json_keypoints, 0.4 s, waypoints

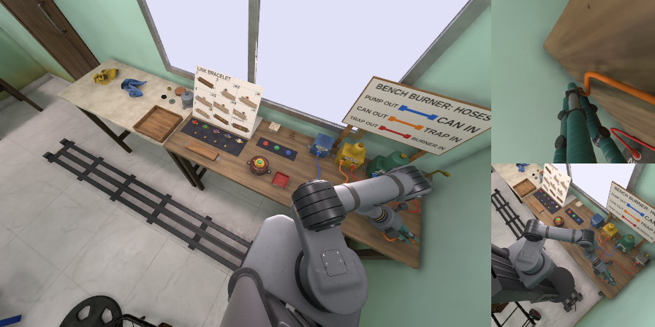R 402 -400 39, 2 -91 -42, -2 42 -91, 16. Base. Head 28 62. Camera -3 199 874, 42 22 -88, 47 -88 0
{"arm": {"points": [399.3, -291.0, 90.0, 402.5, -407.3, 55.7, 401.8, -392.0, 22.8]}, "base": [0.0, 0.0, 0.000], "head": [0.488, 1.076]}

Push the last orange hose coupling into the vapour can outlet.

{"arm": {"points": [415.9, -273.3, 129.2, 467.6, -373.6, 87.0, 463.6, -366.0, 68.9]}, "head": [0.491, 1.076]}
